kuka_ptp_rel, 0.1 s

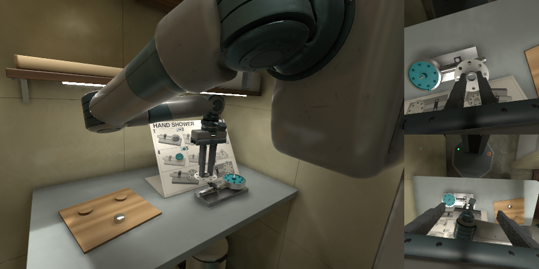R joints 136 10 -102 121 131 -68 98, 356 37 433, -1 -1 -100, 1 100 -1, 128. L joints 66 21 -85 119 68 -98 96, 444 28 103, -1 1 -100, 1 100 1, 26. Torso joints 836. Base. Camera -113 429 406, 81 -54 -22, -54 -84 8

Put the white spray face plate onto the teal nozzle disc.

L: PTP_REL {A1 -0.02, A2 -3.24, A3 0.14, A4 -2.26, A5 -0.05, A6 -0.59, A7 1.51}
L: GRIP(0.0)
